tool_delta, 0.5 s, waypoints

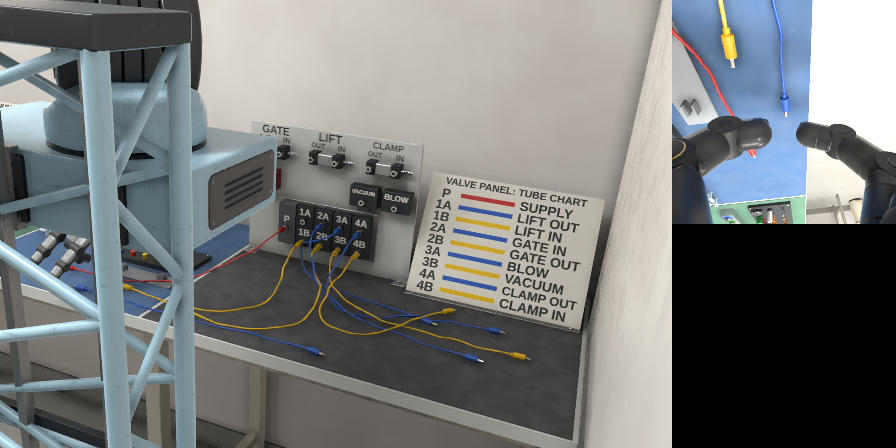R -497 593 1302, -27 96 6, -49 -8 -87, 20, tips 0 -23 158, 30 125 157, 0 21 160, -30 125 157. Camera 1528, 2 34 94, 100 -6 0

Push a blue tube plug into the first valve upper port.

R499507530496500488499t500500500i500500501m500500500r500500500
